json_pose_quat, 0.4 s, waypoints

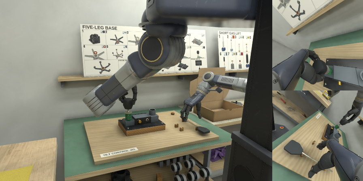R 486 -104 72, 0 0 -100, -19 98 0, 87, tips 15 -5 124, 23 97 126, 6 98 125, -10 41 66, -21 40 59. L 507 249 178, 0 0 -100, -69 -72 0, 47, tips 15 -15 125, 24 -77 125, 6 -78 125, -10 -43 56, -22 -42 51. Base. Camera -419 366 448, 96 -16 -22, -17 -99 1
{"right": {"position": [0.486, -0.104, 0.072], "rotation": [0.003, 0.098, -0.995, 0.002], "gripper": 0.087, "thumb": [0.015, -0.005, 0.124], "index": [0.023, 0.097, 0.126], "middle": [0.006, 0.098, 0.125], "ring": [-0.010, 0.041, 0.066], "little": [-0.021, 0.040, 0.059]}, "left": {"position": [0.507, 0.249, 0.178], "rotation": [0.001, -0.928, 0.373, 0.001], "gripper": 0.047, "thumb": [0.015, -0.015, 0.125], "index": [0.024, -0.077, 0.125], "middle": [0.006, -0.078, 0.125], "ring": [-0.010, -0.043, 0.056], "little": [-0.022, -0.042, 0.051]}, "base": [0.000, 0.000, 0.000]}

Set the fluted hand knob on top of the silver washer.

{"right": {"position": [0.486, -0.105, 0.072], "rotation": [0.003, 0.094, -0.996, 0.001], "gripper": 0.060, "thumb": [0.015, 0.008, 0.124], "index": [0.023, 0.080, 0.126], "middle": [0.006, 0.079, 0.125]}, "left": {"position": [0.506, 0.248, 0.167], "gripper": 0.033, "thumb": [0.016, -0.028, 0.122], "index": [0.023, -0.070, 0.124], "middle": [0.006, -0.071, 0.123], "ring": [-0.010, -0.042, 0.057], "little": [-0.021, -0.042, 0.051]}}
